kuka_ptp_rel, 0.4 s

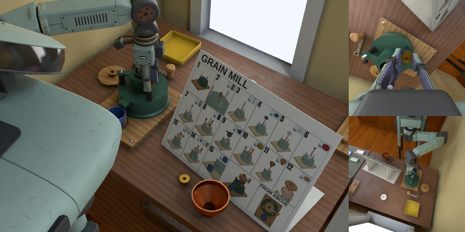R joints -66 112 78 115 65 91 -159, 640 21 147, 0 0 -100, -96 -29 0, 26. Torso joints 611. Base. Camera -171 -456 1004, 61 30 -73, 43 -90 -1

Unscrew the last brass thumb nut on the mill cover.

PTP_REL {A1 0.41, A2 -1.73, A3 -0.94, A4 -0.12, A5 1.08, A6 1.59, A7 6.52}
GRIP(36.1)
